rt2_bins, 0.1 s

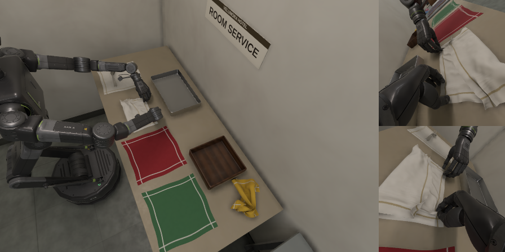R 605 -153 815, 0 0 -100, 26 97 0, 0, tips 18 49 121, 24 58 126, 4 51 123, -13 50 122, -28 52 109. L 601 50 824, 1 -4 -100, -23 97 -4, 34, tips 15 -22 125, 21 -71 125, 4 -72 125, -12 -72 121, -27 -74 109. Base. Camera 403 -901 1875, 31 47 -82, 89 -45 8

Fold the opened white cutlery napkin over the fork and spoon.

0 128 128 128 128 128 128 255 128 128 128 128 128 128 128 128 128 128 128 128 128 128 128 128 129 127 128 128 128 164 128 128 128 128 128 128 128 128 128 128 128 128 128 128 128 128 128 128
